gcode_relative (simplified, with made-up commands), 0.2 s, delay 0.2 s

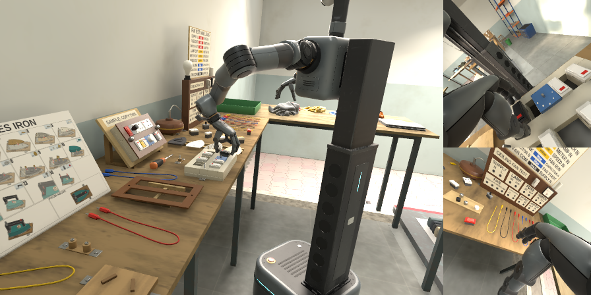R 541 -302 231, -2 0 -100, 94 34 -2, 96, tips 17 -13 122, 29 106 123, 6 107 125, -18 107 121. L 248 396 66, -2 -2 -100, 80 60 -3, 54, tips 17 -9 124, 27 -79 125, 6 -80 125, -13 -42 59. Base. Camera -713 1159 463, 76 -58 -30, -60 -80 6

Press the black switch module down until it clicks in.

T2 G91 G1 X-13.7 Y-9.2 Z5.2 A-0.6 B1.0 C0.0 S73.0
T2 M100 (thumb) 0.0 -1.3 0.1
T2 M100 (ring) 0.1 -0.2 0.9
